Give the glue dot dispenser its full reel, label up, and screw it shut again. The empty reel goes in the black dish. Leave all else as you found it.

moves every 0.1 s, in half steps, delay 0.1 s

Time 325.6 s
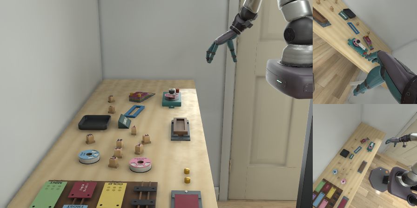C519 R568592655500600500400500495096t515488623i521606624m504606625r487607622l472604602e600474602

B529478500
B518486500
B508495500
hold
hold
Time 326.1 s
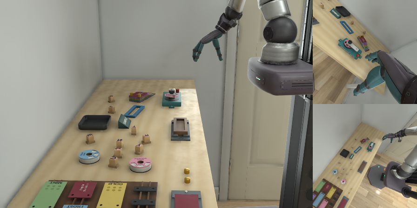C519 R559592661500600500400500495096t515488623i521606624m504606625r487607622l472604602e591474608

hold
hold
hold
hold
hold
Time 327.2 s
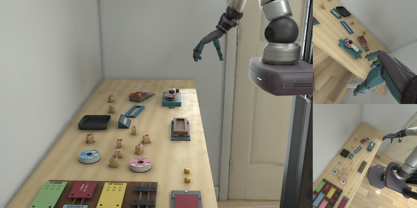C519 R559592661500600500400500495096t515488623i523605624m506606625r489545594l476551600e591474608

Rr502486461l505474456
Rr501499487l501496474
Rr500500498l500500491
R500500498500502500500t500505501i500493501m500494500r500500497l500501495
R490500492500516500500t500512501i500485501m500488500
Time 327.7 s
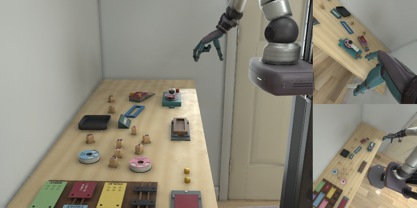C519 R559592661500600500400500495096t515489623i523604625m506605625r490540568l479539562e591474608

R481502486500532500500t500513501i501486501m500488500
R465506477500544500500t500513500i501489500m500488500l500500499
R452508467502552500500t500512500i500489500m500488500
R439512459502554500500t500513500i500489500m500488500
R429516453500554500500t500513500i500489500m501488500
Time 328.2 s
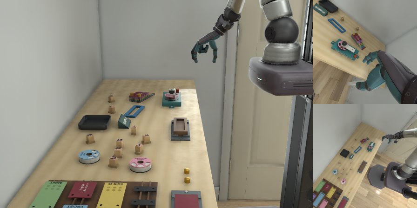C519 R551593656500600500403500526055t515512624i524580626m506583625r490540566l479539560e591471602

R422520448500554500500t500511500i500495500m501489500
R417522445500554500500t500503500i500494500m500495500
R419526445500552500500t500502500m500496500e454500464
R423528444500550500500t500504499i500496499m500497499e427508454
R428532447500548500500t500501500i500499500m500498500e401516436
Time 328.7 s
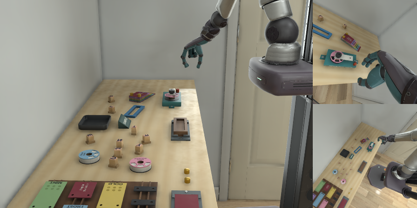C519 R536597647500600500416500555039t515519624i524573625m506574625r490540566l479539560e584471595

R431534451500548500500t501512498i499494499m500494499r500500499l500500499e385524417
R431536453500550500500t500500501i500501500m500501500r500501500l501500500e373538397
R429540453500552500500e365554376
R432542457502554500500t499495501m500503501r500500501e368568362
R439542461502554502500e382578359
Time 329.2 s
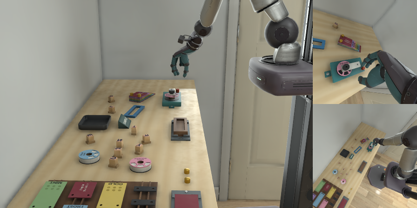C519 R523606638501600499439501580037t515521625i524573625m507573625r490541566l479539560e560478577

R450540467502554502500
R462534475502552502500
R474526485502544502500
hold
hold
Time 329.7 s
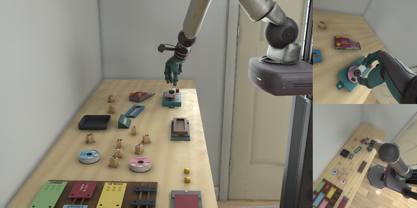C519 R515612633500600500468500595037t515521625i524573625m506574626r490540566l479539560e546491557

R498502498500506500500
hold
R502500500
hold
R502500502500522500500t500504499m500498499
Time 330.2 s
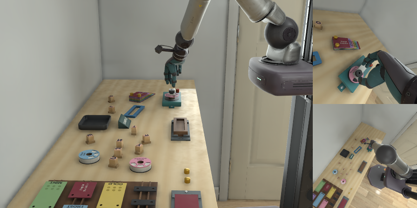C519 R515612633500600500470500595037t515521625i524573625m506574626r490540566l479539560e546491556

R502500502500562500500t501511498i500497499m500495498r500500498l500500498
R502500502500600500500t500505499i500499500m500498499r500500499l499500500
R502500502500624500500t501509498i499496499m500496499r500500498l500500498
R504500501502636500500t500494501i500500501m500501501r500500501l500500501
R504500501502640500500e479512608
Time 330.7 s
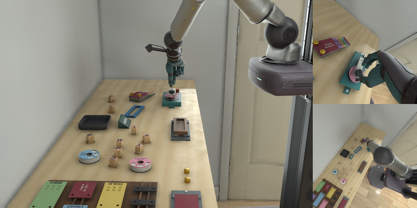C519 R515613633500600500530500595025t516530623i523570625m506569624r490540565l479539558e542495557

R504498501502640500500e484512642
R502498502500640500500e494516671
R503498504500640500500e505524687
R502498502498642500500e522534700
R503498504498642500500e542542706
